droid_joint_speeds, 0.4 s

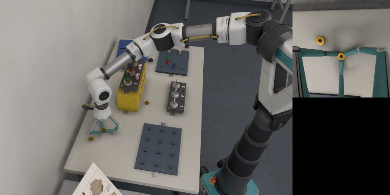R joints 70 38 -90 50 -93 66 -18, 662 -304 -21, 6 4 -100, -87 -49 -7, 21, tips 0 -17 168, 15 8 167, -15 9 167. Torso joints 478. Base. Camera 743 461 1063, -25 -63 -74, -94 35 2

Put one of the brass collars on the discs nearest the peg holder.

[0.00, 0.00, 0.00, 0.00, 0.00, 0.00, 0.00, 0.98, 0.000, 0.015, -0.010, -0.017, -0.010, -0.012, 0.017, -0.010, -0.012, 0.000, 0.000, 0.000, 0.000]
